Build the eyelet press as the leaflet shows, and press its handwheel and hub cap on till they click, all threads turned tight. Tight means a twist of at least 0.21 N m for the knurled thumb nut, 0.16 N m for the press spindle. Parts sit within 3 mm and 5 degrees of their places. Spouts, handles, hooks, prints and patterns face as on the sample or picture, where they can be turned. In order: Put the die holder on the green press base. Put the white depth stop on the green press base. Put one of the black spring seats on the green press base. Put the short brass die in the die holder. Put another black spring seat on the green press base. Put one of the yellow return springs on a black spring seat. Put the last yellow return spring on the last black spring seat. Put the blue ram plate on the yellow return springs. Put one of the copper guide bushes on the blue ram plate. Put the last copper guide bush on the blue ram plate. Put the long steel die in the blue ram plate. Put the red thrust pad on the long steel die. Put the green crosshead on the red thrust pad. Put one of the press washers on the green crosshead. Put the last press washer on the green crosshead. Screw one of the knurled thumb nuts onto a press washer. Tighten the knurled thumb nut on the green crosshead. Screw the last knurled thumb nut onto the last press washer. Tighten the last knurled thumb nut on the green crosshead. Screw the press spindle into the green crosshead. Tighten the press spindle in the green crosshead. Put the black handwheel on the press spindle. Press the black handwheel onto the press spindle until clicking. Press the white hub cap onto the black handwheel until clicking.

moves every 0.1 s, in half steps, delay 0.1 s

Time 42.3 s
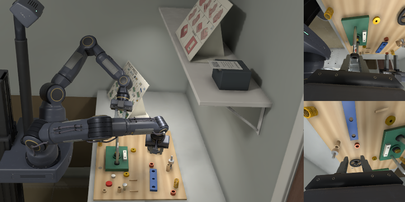C528 R533770624502591541400499506038e469696556 L480753655491575434599500486025e431678741

R572514420512508497500
R566518417512508499500
R559522417512508497500
R548526422514508497500 L500500500
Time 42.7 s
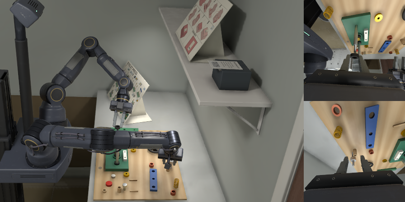C528 R548773608505587549401500511038e472707553 L480754654489574434599500483025e433679741

R535526442512508497500
R521528468510506498500
R510518491506504499500
R502508500
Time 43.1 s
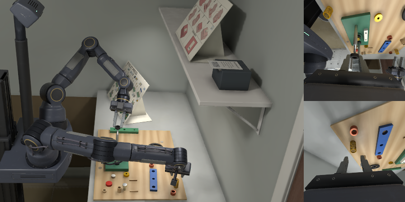C528 R556779596509583556401500516038e474717552 L480754653489574434599500483025e433679741

hold
hold
hold
hold
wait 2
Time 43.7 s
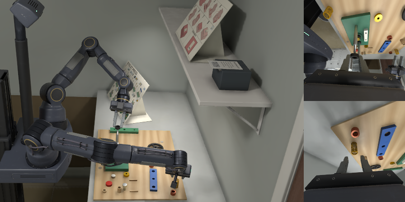C528 R557780596510582556401500517038e474719552 L480754653489574434599500483025e433679741

hold
R495506503502500500500 L499504502
R495516503 L497510503
R495526503 L497516503
R498530500500500500478 L498520500
R498522500 L498530500
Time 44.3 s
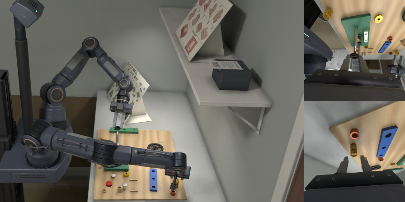C528 R556783596510582557401500517038e474720551 L480756654489574434599500483025e434680741

R498510499 L498538500
L498538500
L498538500
L498546500
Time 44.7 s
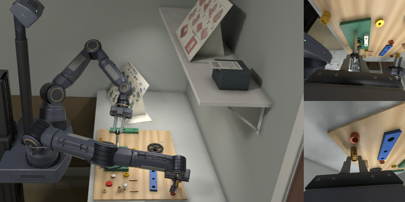C528 R556787596510582557401500517022e474722552 L480763654489574434599500483025e437684742

L496556501
L496566501
L498568500
L498568500
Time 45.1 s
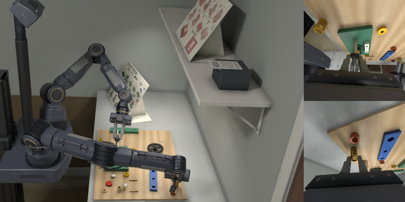C528 R556787596510582557401500517022e474722551 L480774654489574434599500483025e441690743

L499562502
L498546500
L498530500
L498514500
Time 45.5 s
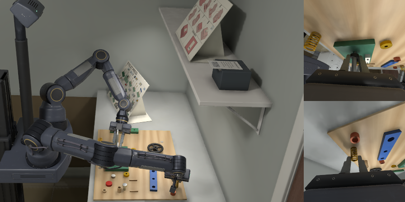C528 R556787596510582557401500517022e474722551 L480788654489574434599500483025e447699743

hold
hold
L498500500500500500510
L498500500500500500509
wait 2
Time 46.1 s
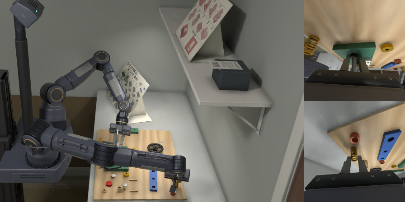C528 R556787596510582557401500517022e474722552 L480789654489574434599500483025e447700743

hold
hold
R498494500 L500490506
R498486500 L502478516
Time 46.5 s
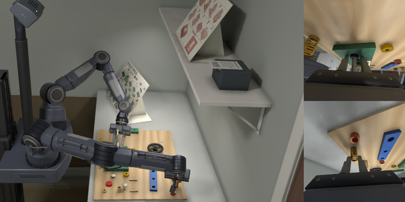C528 R556787596510582557401500517022e474722552 L480789654489574434599500483034e447700743

R489470505500498500500 L500464533502504500500
R471454509500496500500e486472479 L493450547504510499500
R449440517500494498500 L480444552506514499503
R426434525500492500500 L460450547508516498500
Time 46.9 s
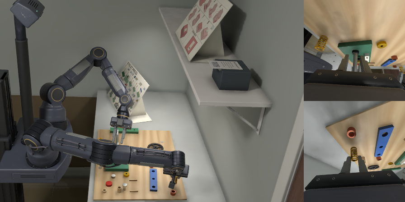C528 R553780597509582557401500515022e473718549 L479781661486576436598500479034e442695745

R411432531500490500500 L438464539508516498500
R405438532500490500500 L421482528508516498500
R404440535500490500500 L414498520506516499500
R404444535500492502500 L422512510506516499500
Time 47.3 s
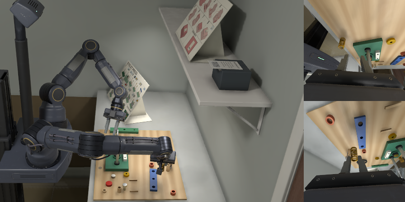C528 R535767604506582557400501509022e463703540 L466775669481579442595500468037e431686748

R400444536500490502500 L439522503506516499500
R400448536500490500500 L465526501506514499500
R399450540502490500500e447448487 L482522501504510499500
R399452540500492502500e448452491
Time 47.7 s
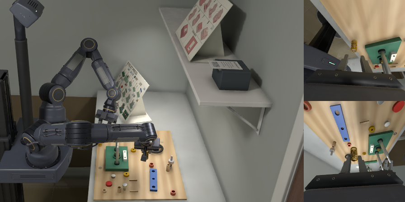C528 R513755612502582557400501502022e449687536 L456780670476582448591500458037e430684748

R399456540500492502500
R399458542500490500500
R402464544502490500500
R412472543500492502500
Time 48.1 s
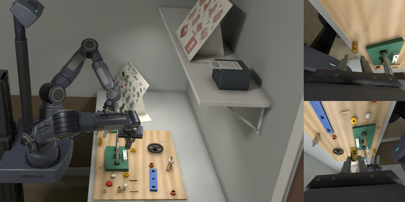C528 R495748619499582557400501497022e441679536 L456780670476582448591500458037e430684748

R431488538500492502500
R456502532500492500500
R478510520502494500500
hold
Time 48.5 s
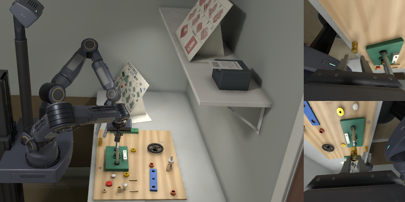C528 R483746627495582557400500492022e436673538 L456780670476582448591500458037e430684747

hold
R498498499
hold
R498502500 L498504499
R498506500 L495512497
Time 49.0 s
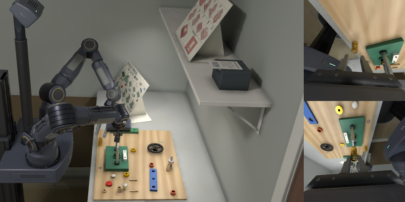C528 R482747627495582558400500491022e436674538 L456780670476582448591500458037e430684747

R498510500 L495522497
R498514500 L496530499
R498522500 L498528500500500500479
R498534500 L498516500
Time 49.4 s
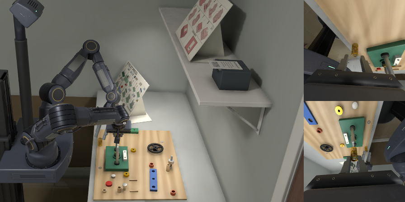C528 R482749627495582558400500491022e437675537 L455784669475582448591500458037e432687748

R498538499 L498504500
R498534499
R498536499
R498546500
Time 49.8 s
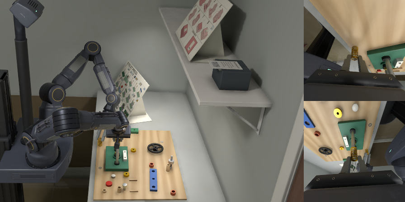C528 R482756627495581558400500491022e441678537 L455787669476582448591500458022e433688748

R498556500
R498564500
R498564500
R498560499
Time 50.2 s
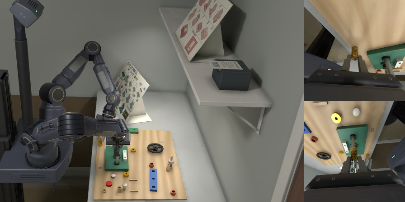C528 R482768628495582558400500491022e446683537 L455787669476582448591500458022e433688748

R498550499
R498536500
R498520500
hold
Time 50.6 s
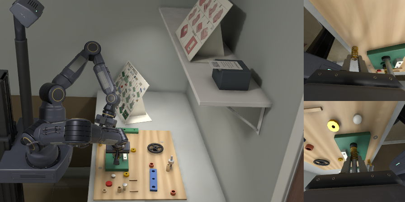C528 R482778627495581558400500491022e451688537 L455787669476582448591500458022e433688748

hold
hold
R498498500498500500510
R498498500498500500508
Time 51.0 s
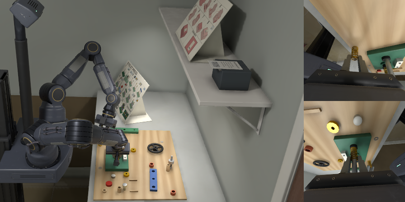C528 R482779627495582558400500491022e452689537 L455787669476582448591500458022e433688748

hold
hold
hold
hold
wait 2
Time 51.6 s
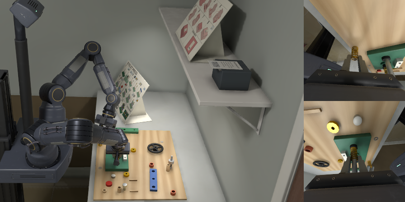C528 R482779627495582557400500491022e452688538 L455787669476582448591500458022e433688748

hold
hold
R498490492 L498494499
R501470479 L498486499
R502452467 L501466498500494500500
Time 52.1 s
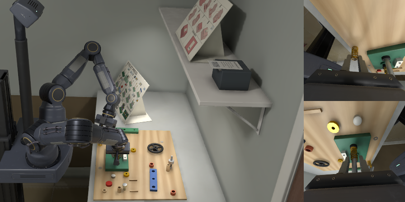C528 R482778627495582557400500491030e451688537 L455786669476582448591500458022e433688748

R502442458 L505438497500484500500
R508446459496500499500e456476482 L517416494500476500500
R518462465485502498500 L528404487500474500500
R540484469477502498522 L543402481500474500500
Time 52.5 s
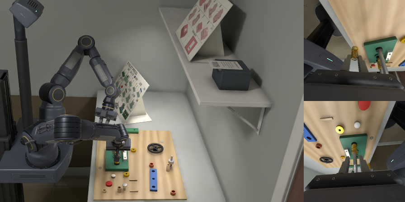C528 R484767619495583555400500491030e442683533 L458773668482582446595500469022e426680746

R566500467475504498500 L551402475500474500500
R582516467475504498500 L558410469498474500500
R591528469475504498500 L563416465498474500500
R590534471473504499500 L561432464500474498500
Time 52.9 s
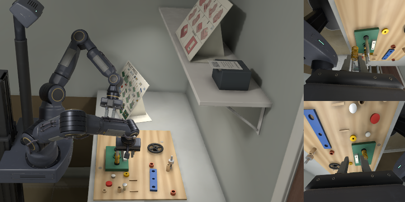C528 R498768612497592540400500494042e446680539 L469754663492582443599501487022e419670740

R588538473473504499500 L554450461500474498500
R585542476473504499500 L540476463500476500500
R585548478474504496500 L526498471500480500500
R578552480474504496500 L512510481500486500500
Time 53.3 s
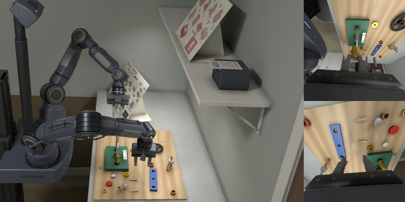C528 R516777607498598522400499496052e459686548 L479746655502582443600500505022e421666735

R562552484475504498500e552546551
R545546489475502498500e543540547
R523538494479502499500
R510526498485502498500
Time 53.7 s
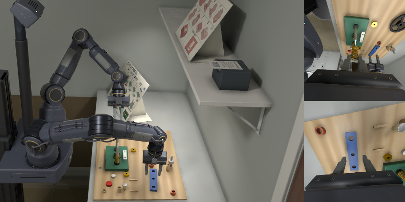C528 R528787604500600505400500498052e469695558 L480747654505582443600500509022e423666733

hold
R500502500498500499500
hold
hold
R496506499 L498504499
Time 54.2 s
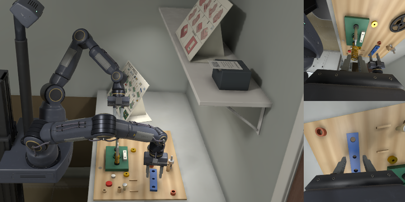C528 R529790603500600500400500499052e472696562 L480747654505582443600500509022e423666733

R496516499 L496510499
R496522499 L496516499
R498522500500500500460 L498518500
R498516500500500500460 L498528500
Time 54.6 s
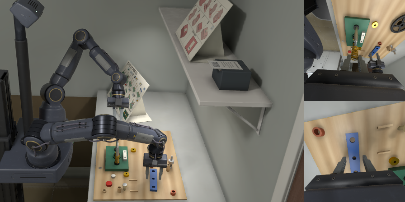C528 R529792603500600500400500499052e472697562 L480749654505582443600500509022e423667733

R498508500500500500460 L498536499
R498502499500500500460 L498538499
R498500499500500500490 L498534500
R498500499500500500490 L499540502
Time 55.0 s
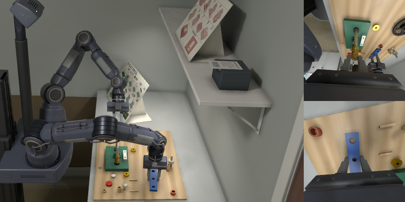C528 R529795603500600500400500499035e473699563 L480757654505582443600500509022e428670734

R498500499500500500490 L498550500
L498560500
L498566499
L498562500
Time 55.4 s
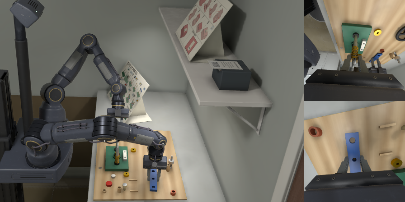C528 R529795603500600500400500499035e473699563 L480768654505582443600500509022e435676735

L498556500
L498542500
L498528499
L498512500
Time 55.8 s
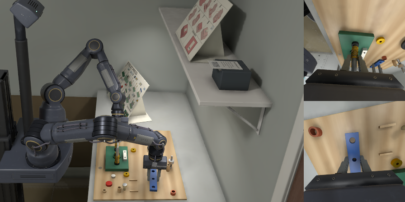C528 R529795603500600500400500499035e473699563 L480778654505582443600500509022e440680735

hold
hold
L498500500
L498502500
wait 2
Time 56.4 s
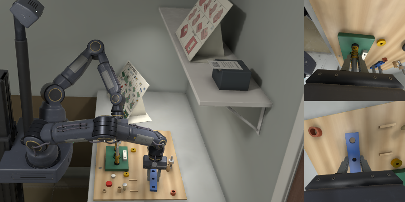C528 R529795603500600500400500499035e473699563 L480779654505582443600500509022e441681735

L498502500500500498510
L498502500500500498508
L498502500500500500500
hold
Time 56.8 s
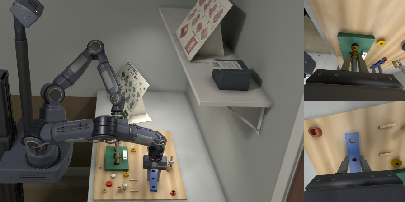C528 R529795603500600500400500499035e473699563 L480780654505582443600500509029e441681735

hold
hold
R498496500 L498488507
R498488500 L497470519
R495466503 L496456532504492499500
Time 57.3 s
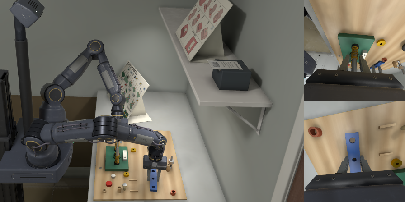C528 R529795603500600500400500499035e473699563 L480779655505582443600500509030e440681736

R486438510500498500500 L495454538509478502500
R472418521500496500500 L496458540513468503500
R455410534 L500464548513462503500
R441412546500496500500 L503470553513462503500
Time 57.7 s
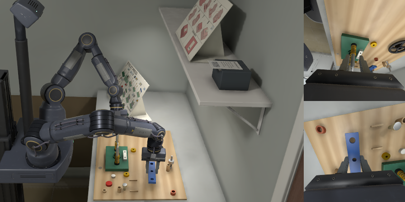C528 R525782606500600500400500498035e470692562 L479770662513586450597500525030e430671734

R433420552 L504476557514462505500
R427426556500496500500e467450508 L505482559514462507525
R422434557 L506488563515462509500
R420440560500498500500 L508496562513464509500
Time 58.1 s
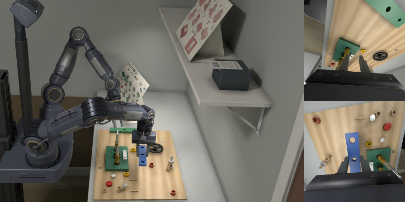C528 R510765618500600500400500495035e460677564 L481765676522591465585500553030e418660727

R417444564500498500500 L508500562513464509500
R417450564500496502500 L508506562513464509500
R415456565 L509508560511462510500
R419468562500496500500 L508516558511462510500
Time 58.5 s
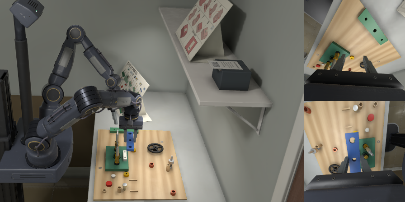C528 R493755631500600500400500493035e454669569 L483766688523595478568500573055e416658724

R429480553500496500500 L508522558509464512500
R446496540 L510526555509464512500
R467512523 L509530551509462512500
R484516510 L507536546507462513500
